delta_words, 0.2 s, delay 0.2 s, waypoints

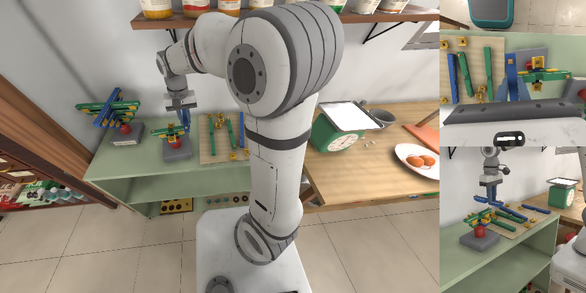R -143 410 465, 0 100 1, -97 0 -23, 19. Base. Camera 610, 0 78 62, 100 0 0

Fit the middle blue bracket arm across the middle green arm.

R left 64 down 6 near 20 cw 1 close 19 B499500500
